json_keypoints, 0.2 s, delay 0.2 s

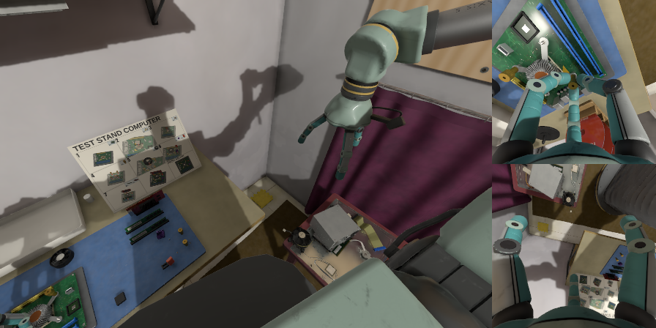R 340 -395 1146, 0 0 -100, 0 100 0, 142, tips 0 -82 147, 71 41 147, -71 41 147. L 346 440 864, 0 0 -100, -99 -15 0, 13, tips 0 14 147, 14 -7 147, -13 -8 147. Base. Camera 97 -34 1474, 63 -30 -71, -43 -90 0
{"right": {"points": [340.2, -394.7, 1265.6, 340.1, -475.6, 1145.5, 339.9, -313.5, 1145.7], "thumb": [0.0, -81.8, 146.7], "index": [70.7, 40.8, 146.7], "middle": [-70.7, 40.8, 146.7]}, "left": {"points": [346.4, 439.8, 983.6, 329.6, 437.6, 863.6, 362.5, 442.6, 863.5], "thumb": [0.0, 13.6, 146.6], "index": [14.0, -6.9, 147.1], "middle": [-12.7, -7.5, 147.2]}, "base": [0.0, 0.0, 0.000]}

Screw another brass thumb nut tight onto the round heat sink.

{"right": {"points": [340.3, -394.9, 1265.5, 340.2, -475.6, 1145.3, 340.0, -313.5, 1145.8]}, "left": {"points": [346.8, 439.3, 986.1, 336.7, 420.5, 866.2, 355.8, 457.9, 866.1], "thumb": [0.0, 17.6, 145.6], "index": [17.0, -9.9, 146.1], "middle": [-16.7, -9.5, 146.2]}}
